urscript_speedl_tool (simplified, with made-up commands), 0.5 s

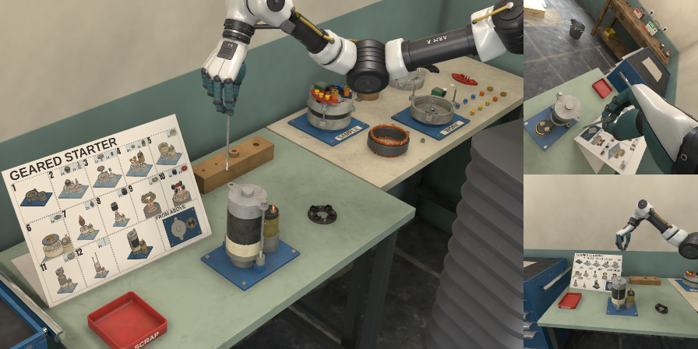R -32 744 1365, 0 100 0, -41 0 -91, 3, tips 15 36 125, 24 54 126, 6 54 125, -10 41 59, -21 40 54. Base. Camera 1107, 3 56 83, 100 -5 0

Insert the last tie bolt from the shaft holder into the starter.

speedl(in_tool([0.041, 0.057, -0.028, 0.00, -0.01, -0.30]), a=5)
rq_move(255)
set_thumb([0.000, 0.000, 0.000])
set_index([0.000, 0.000, 0.000])
set_middle([0.000, 0.000, 0.000])
set_ring([0.000, 0.000, 0.000])
set_little([0.000, 0.000, 0.000])
set_base([0.000, 0.000, 0.000])
